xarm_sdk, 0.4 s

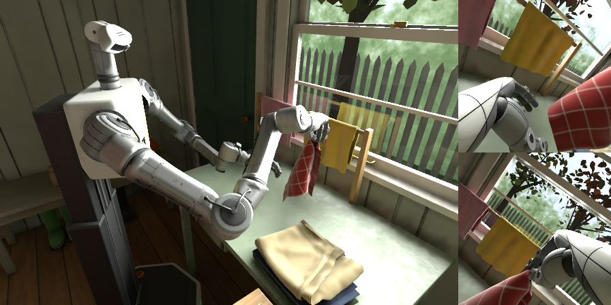R 750 -52 1171, 37 29 -88, 68 56 47, 0, tips 18 48 134, 27 57 137, 7 48 133, -11 46 128. L 634 92 932, 41 -81 -42, -89 -45 0, 60, tips 12 -13 134, 25 -89 135, 7 -89 135, -11 -89 131. Base. Camera 353 -930 1598, 8 88 -46, 99 -10 -2
right.set_servo_cartesian([749.7, -52.3, 1171.4, 152.2, 0.5, 129.0])
right.set_gripper_position(0)
right.move_thumb(18.1, 47.7, 133.7)
right.move_index(27.0, 56.7, 136.5)
right.move_middle(7.4, 48.3, 133.4)
right.move_ring(-11.4, 46.1, 128.2)
left.set_servo_cartesian([633.7, 92.3, 932.2, -180.0, -65.0, -63.0])
left.set_gripper_position(488)
left.move_thumb(12.4, -12.9, 134.2)
left.move_index(24.8, -88.6, 135.2)
left.move_middle(6.7, -88.7, 135.2)
left.move_ring(-11.1, -89.1, 131.3)
base.move(0.0, 0.0, 0.0)

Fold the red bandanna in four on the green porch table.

right.set_servo_cartesian([751.0, -56.8, 1170.4, 152.0, 0.1, 129.0])
right.move_thumb(22.7, 85.1, 111.0)
right.move_index(17.6, 29.5, 122.9)
right.move_middle(5.2, 41.2, 128.9)
right.move_ring(-11.4, 45.9, 128.1)
left.set_servo_cartesian([634.6, 88.8, 931.7, -180.0, -64.6, -63.0])
left.set_gripper_position(490)
left.move_thumb(12.8, -12.6, 134.2)
left.move_index(24.8, -88.8, 135.2)
left.move_middle(6.7, -88.3, 135.2)
left.move_ring(-11.6, -88.9, 131.3)
base.move(-20.0, 23.2, -1.5)
